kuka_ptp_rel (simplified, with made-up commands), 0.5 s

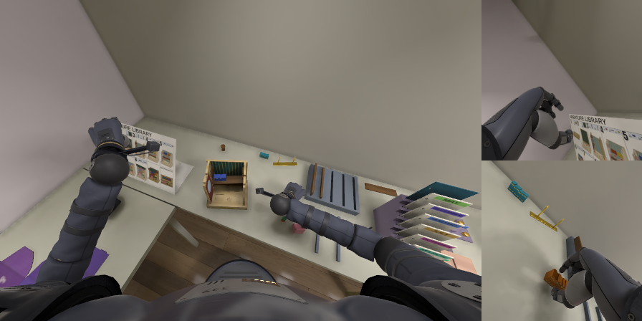R joints 21 34 -65 102 -16 -95 90, 454 -236 28, 7 -29 -95, 83 -52 22, 20, tips 15 22 124, 15 71 125, 6 43 74, -10 40 66, -21 39 60. L joints 2 37 -1 132 -19 -70 49, 529 397 351, 61 35 -71, -61 -35 -71, 28, tips 14 -18 124, 15 -76 126, 6 -44 74, -10 -40 66, -21 -39 60. Torso joints 799. Base. Head 0 52. Camera 125 0 723, 62 0 -79, 0 -100 0

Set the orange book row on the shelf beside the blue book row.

R: PTP_REL {A1 -0.18, A2 -0.18, A3 -0.08, A4 -0.67, A5 -0.22, A6 0.51, A7 0.28}
R: GRIP(13.0)
R: SET_thumb({thumb_x -0.1, thumb_y 5.1, thumb_z 0.0})
R: SET_index({index_x -0.1, index_y -5.3, index_z 0.7})
L: GRIP(27.3)
